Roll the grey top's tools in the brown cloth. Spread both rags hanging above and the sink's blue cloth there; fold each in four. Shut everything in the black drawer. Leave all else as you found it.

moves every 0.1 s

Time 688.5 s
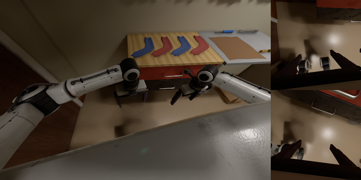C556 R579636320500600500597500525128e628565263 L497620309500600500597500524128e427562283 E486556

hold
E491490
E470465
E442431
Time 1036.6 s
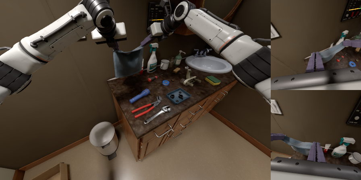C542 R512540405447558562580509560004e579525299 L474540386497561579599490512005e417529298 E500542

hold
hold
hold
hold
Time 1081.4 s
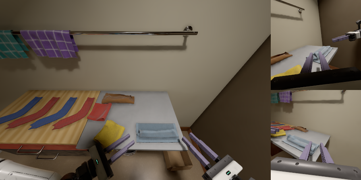C542 R565616297459520589591502541037e639544227 L497616293579510560561500420026e380569259 E500542

R495496526490493497500
R495496527489493497509
R495498525488495498500
R494499522487496498509
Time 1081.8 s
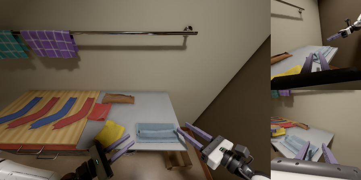C542 R562614308452535581587506549054e639538224 L497616293579510560561500420026e380569259 E500542

R494499516488498498500
R495500510490500498500
R495501508491500498500
R495501508491500499510
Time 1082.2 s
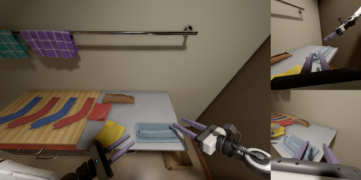C542 R560614314452549573586511549063e639537225 L497616292579510560561500420026e380569259 E500542

R495501507491501499500
R495501506492501499500
R496501506492501499500
R496501508491501499509
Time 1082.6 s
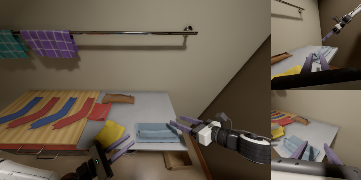C542 R558614317454558567587516546073e639539228 L497616292579510560561500420026e380569259 E500542

R494502509489500498500
R493502508487500498509
R491502507486501498500
R489503506485502497507
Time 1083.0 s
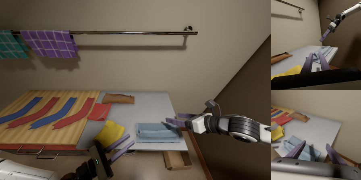C542 R555615321456571555588522542091e638543236 L497616293579510560561500420026e380569259 E500542

R487504503486504495500
R487505498487506494507e489509534
R487505496488507493500
R487505495488508492507
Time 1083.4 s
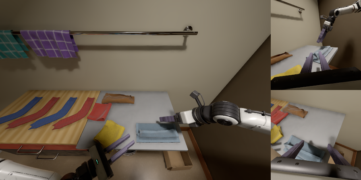C542 R549617321467584542593522530105e633548251 L497616293579510560561500421026e380569259 E500542

R486505495488508492500
R486504495488508492507
R486504494488507492500
R486504494488507492505
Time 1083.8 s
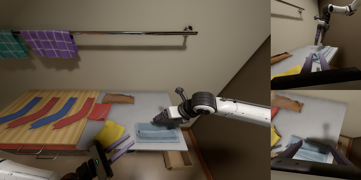C542 R543619319482594529598514516119e623552268 L497616292579510560561500421026e380569259 E500542

R487507493488507492500
R487509492488506493500
R488512491488504494500
R489514492488502494500
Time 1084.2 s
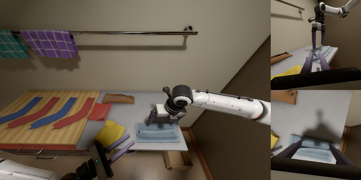C542 R537623315494599512600505505124e611554281 L497616292579510560561500421026e380569259 E500542

R491513493490501495500
R494511495493501497500
R497506497496501499500
hold
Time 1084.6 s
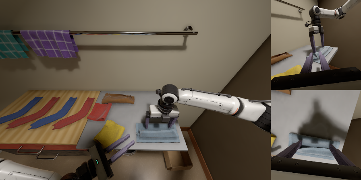C542 R534627313500600500600500503124e604557285 L497616292579510560561500420026e380569259 E500542

hold
R500503500
R500507500
R500508499
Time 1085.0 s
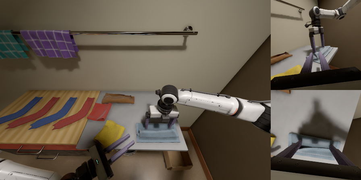C542 R534628313500600500600500503124e604557285 L497616292579510560561500420026e380569259 E500542

R500507499
R500504495
R500501489
R500500487e504498498
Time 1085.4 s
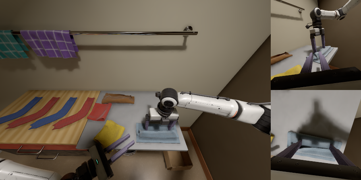C542 R534630310500600500600500503124e605558284 L497616292579510560561500420026e380569259 E500542

R500500487
R500499487
R500499487
R500498487
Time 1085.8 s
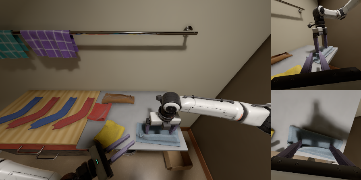C542 R534630305500600500600500503124e606558283 L497616292579510560561500420026e380569259 E500542

R500498487
R500498488
R500498489
R499498489
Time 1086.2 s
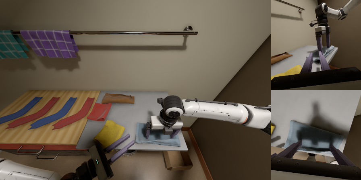C542 R534629299500600500600500503124e608558282 L497616293579510560561500420026e380569259 E500542

R499498488
R500499488
R500500487
R500500487
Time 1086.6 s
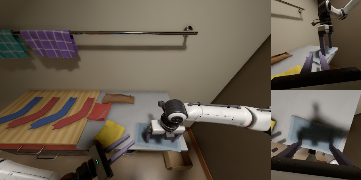C542 R534629294499600500600501503124e608559281 L497616292579510560561500420026e380569259 E500542

R500498488
R500491490
R500484492
R500487495
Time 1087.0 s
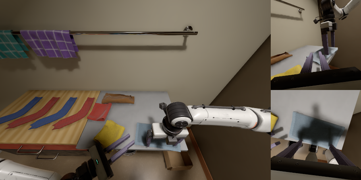C542 R534625289499600500600501503124e609558281 L497616293579510560561500420026e380569259 E500542

R500496498500500499500
hold
hold
R505499502500501501488 L497500498
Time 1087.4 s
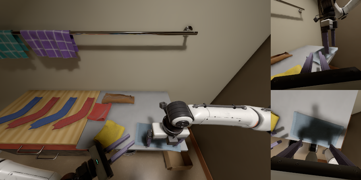C542 R534624289500600500600500503124e608558282 L497616292579510560561500420026e380569259 E500542

R510498504500502502468 L493499496
R514497506500503502500 L489499494
R517496507500503502460 L486499493500501500500
R521496509500504502467e521489483 L484499492e487489484
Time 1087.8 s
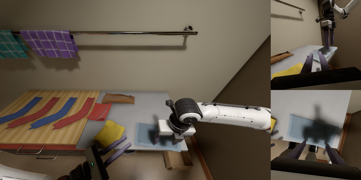C542 R540622291497600500600503499080e615556276 L492616290579510560560500420026e377566256 E500542

R523497510500505502471 L482498491500501501500e486489478
R523499510500504502500 L479499490e486486480
R523502510500504502488 L478499489500501500500
R522505511500504501500 L477498490
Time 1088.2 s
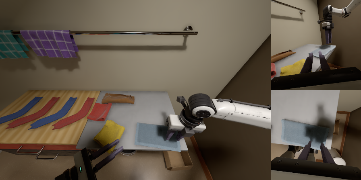C542 R550622296494600501599506492039e624552267 L483615286580511559559500419026e371560247 E500542

R521507510500504501495 L476499490500501499500e489484478
R517509508500503501500 L478500491
R512511505500502500500 L481500492500501500500
R506512503 L485500495
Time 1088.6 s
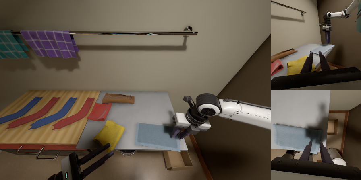C542 R557625299493600501599507488034e627551262 L474615282581511558558500419026e367554239 E500542

R502511501 L489500497
R500507500 L494500498
hold
L500500500
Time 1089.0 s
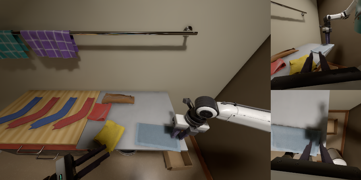C542 R558629299493600501599507487034e627552262 L470615281581511558558500419026e366551237 E500542

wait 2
R501502501
R501505501
R500507500500501500500
R500507499
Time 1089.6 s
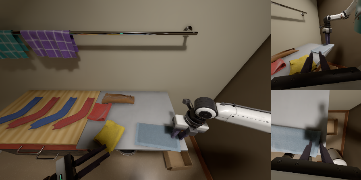C542 R558631300493600501599507487034e627553262 L470615281581511558558500419026e366552237 E500542

hold
R500501500
hold
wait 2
R500502500
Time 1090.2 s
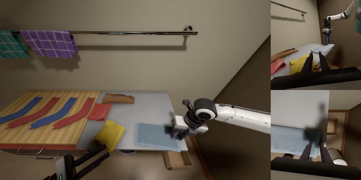C542 R558632300493600501599507486034e627553262 L470615281581511558558500419026e366552237 E500542

hold
R500502500
R500502500
R500503500
R500503500500500500493
hold
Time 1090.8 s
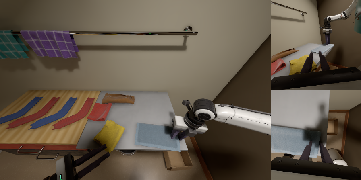C542 R558633300493600501599507486034e627554262 L470615281581511558558500419026e366552237 E500542

R500503500
R500503500500500500504
hold
hold
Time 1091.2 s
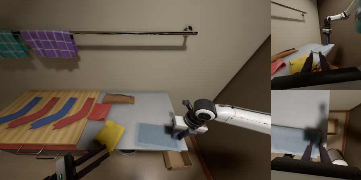C542 R558633300492600501599508486028e627554261 L470615281581511558558500419026e366552237 E500542

R500504500500500499495
hold
R499503500499500500490
R498503500
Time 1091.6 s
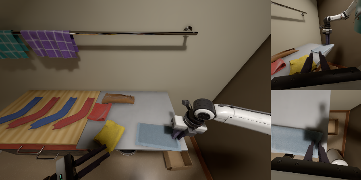C542 R557632300492600501599508487019e627554262 L470615281581511558558500419026e366552237 E500542

R499504500500500499494
R498504500
R499504500500500499496
R498503500
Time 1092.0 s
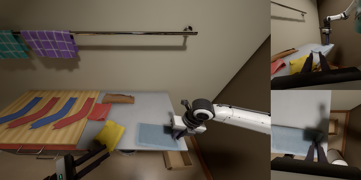C542 R556632300493600502599507487012e626554263 L470615281581511558558500419026e366552237 E500542

R498504500499500500494
R497504500499500500494
R497504499
R497504499
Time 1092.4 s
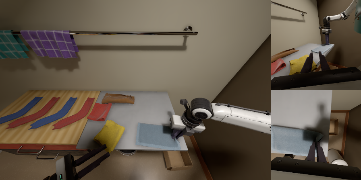C542 R555632300493600501599507487007e626554264 L470615281581511558558500419026e366552237 E500542

R497504499
hold
R498503498
hold
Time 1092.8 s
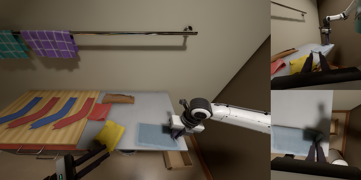C542 R555632300493600501599507487007e625555264 L470615281581511558558500419026e366552237 E500542

R499504499
R500504499
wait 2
R500501499
R500498499
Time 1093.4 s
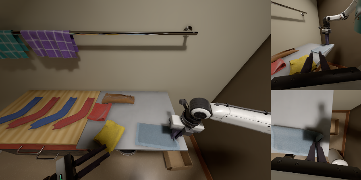C542 R554632300493600501599507487007e625555264 L470615281581511558558500419026e366552237 E500542

R499494499500500499500
R499490500500500498500
R499489500
R499489500499500499500
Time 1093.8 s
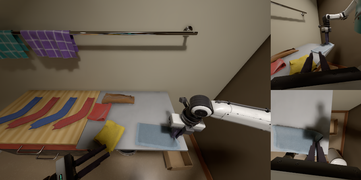C542 R554628300495600501599505487007e624554266 L470615281581511558558500419026e366551237 E500542

R499490500
R499493501500500499500
R500497500
R500499500
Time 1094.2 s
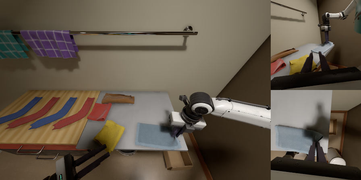C542 R554625300496600500599504487007e624553267 L470615281581511558558500419026e366552237 E500542

hold
hold
R498497501500500499500
R495493501500500498500
R492490502499500497500
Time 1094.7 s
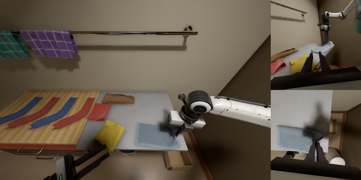C542 R553624300497600500599503487007e623553268 L470615281581511558558500419026e366552237 E500542

R490488503499500496500
R489486503500500495500
R487485503500500495500
R485486503499500494500
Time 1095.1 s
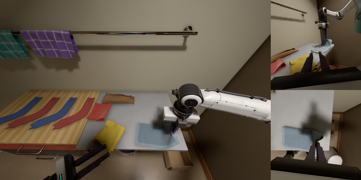C542 R547617302505600500599495487007e616552277 L470615281581511558558500419026e366552237 E500542

R483488503499500493500
R483490502499500493500
R483491502499500493500e470489524
R482493502499500492500e467481525
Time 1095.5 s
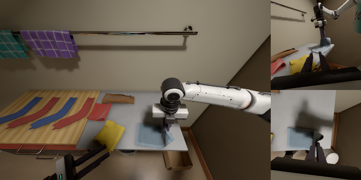C542 R539612303516599498598484487007e604549288 L470615281581511558558500419026e366552237 E500542

R481496502499500491500e463480524
R481498502498500490500e462484521
R482499502498500490500e461483518
R481502503499500490500e460485515
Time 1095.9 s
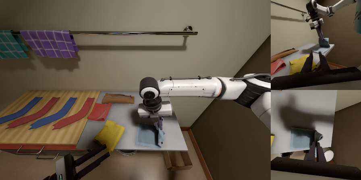C542 R531612304531595496594469487007e587541297 L470615281581511558558500419026e366551237 E500542

R481504503499500490500e458487512
R482506502499500490500e457488509
R483507502499500491500e458489506
R483509502499500491500e458492503 Le499500500
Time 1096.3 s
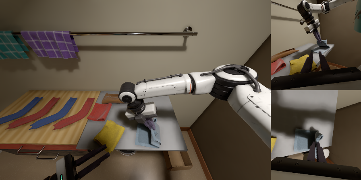C542 R523615305545589494588454488006e567537301 L470615281581511558558500419026e366552237 E500542

R484510502499499491500e458496501
R485512502499499492500e460498497
R487513502499500493500e464504497
R489514502499500493500
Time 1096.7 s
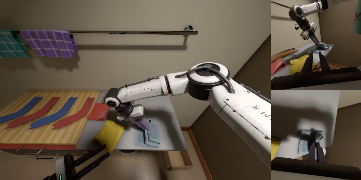C542 R517619306556582492581443489006e550535301 L470614281581511558558500419026e366551237 E500542

R491513501500500494500
R492511501500500496500
R494508501
R497504500500499499500
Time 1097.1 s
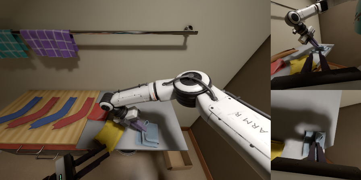C542 R514624306561579491578439489006e541541299 L470614281581511558558500419026e366551237 E500542

hold
hold
hold
R498501501501501505500
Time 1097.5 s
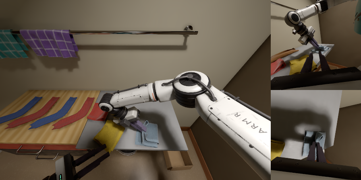C542 R514624306560579492579439490006e540541299 L470614281581511558558500419026e366551237 E500542

R496502502501501509500
R496503502501500511500
R495503501502500512500
R496503500502500513500
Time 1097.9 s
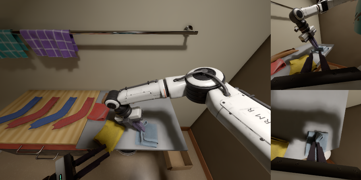C542 R512625307546589494588454488006e549539301 L470614281581511558558500419026e366551237 E500542

R499503500502500515490
R499503500501500516500
R499502501502500515511e536497500
R497502500502500512500 Le500499500
